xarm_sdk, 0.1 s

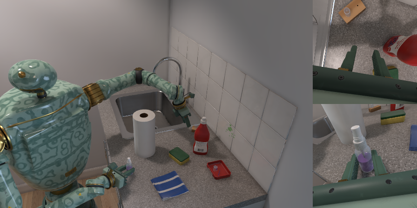R 350 188 31, -2 97 -25, 100 2 1, 29. L 424 565 125, 22 27 -94, 85 -52 4, 36. Base. Camera 993 -401 909, -54 67 -51, 78 63 0
right.set_servo_cartesian([349.9, 188.4, 31.2, 178.4, -75.3, 92.8])
right.set_gripper_position(228)
left.set_servo_cartesian([423.7, 565.1, 124.7, 177.3, -20.0, 59.3])
left.set_gripper_position(276)
base.move(0.0, 0.0, 0.0)

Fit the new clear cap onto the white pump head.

right.set_servo_cartesian([350.1, 188.4, 30.8, 178.5, -75.2, 92.7])
right.set_gripper_position(0)
left.set_servo_cartesian([422.2, 611.2, 102.3, 177.8, -18.5, 61.2])
